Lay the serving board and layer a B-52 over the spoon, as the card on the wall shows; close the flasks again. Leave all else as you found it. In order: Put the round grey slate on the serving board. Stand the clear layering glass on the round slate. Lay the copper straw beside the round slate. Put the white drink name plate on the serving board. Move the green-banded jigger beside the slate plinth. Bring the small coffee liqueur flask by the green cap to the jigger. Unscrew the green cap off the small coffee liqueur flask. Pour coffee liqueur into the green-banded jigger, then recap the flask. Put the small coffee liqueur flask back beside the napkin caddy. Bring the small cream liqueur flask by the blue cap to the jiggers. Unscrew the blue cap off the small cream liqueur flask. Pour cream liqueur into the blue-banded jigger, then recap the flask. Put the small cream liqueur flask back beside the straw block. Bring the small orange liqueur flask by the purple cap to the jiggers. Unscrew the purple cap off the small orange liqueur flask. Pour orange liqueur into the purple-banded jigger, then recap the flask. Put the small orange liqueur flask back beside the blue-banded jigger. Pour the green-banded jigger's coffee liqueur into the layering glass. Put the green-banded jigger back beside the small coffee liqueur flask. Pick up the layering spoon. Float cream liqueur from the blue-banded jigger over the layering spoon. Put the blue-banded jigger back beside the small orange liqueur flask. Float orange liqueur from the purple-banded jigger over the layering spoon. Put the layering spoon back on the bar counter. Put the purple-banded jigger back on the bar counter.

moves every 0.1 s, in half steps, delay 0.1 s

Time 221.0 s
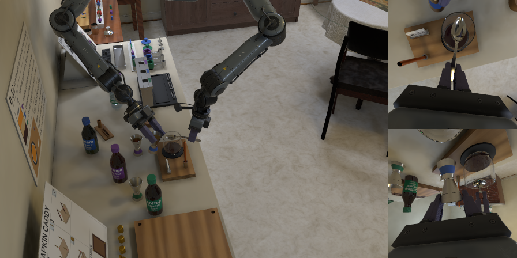C539 R458780588562565457546514588047e367688656 L489789596474596506523500597011e564684621

R506498517499472506500
R505498520499472506500
R505498520499472506500
R505498516499478506500
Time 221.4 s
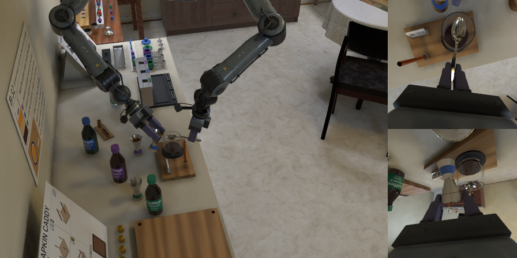C539 R459780592568568471525517595047e369684653 L489789596474596506523500597011e564684621

R504498510499486503500
R501500506499492503500
hold
R500498500500500500500
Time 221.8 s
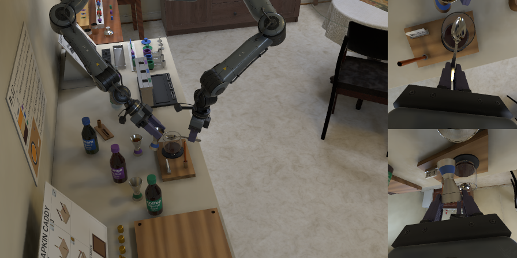C539 R460780594568569477515518597047e369683651 L489789596474596506523500597011e564684621

hold
hold
hold
hold
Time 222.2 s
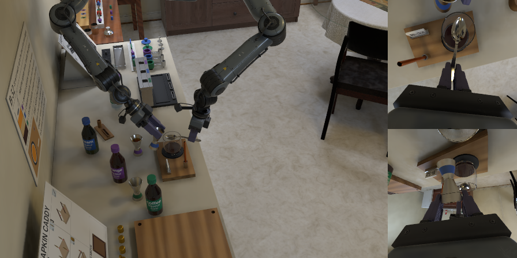C539 R460779594568569477515518597047e369683651 L489789596474596506523500597011e564684621

hold
hold
hold
hold
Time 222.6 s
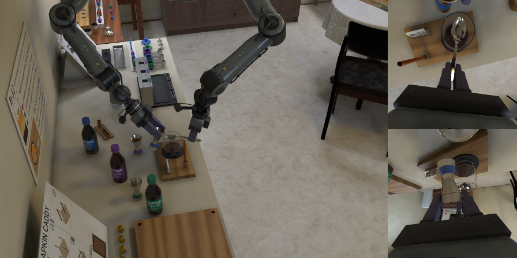C539 R460779594568569477515518597047e369683651 L489789596474596506523500597011e564684621

hold
R506506501497500507500
R513508502493500511500
R518504506492500514500
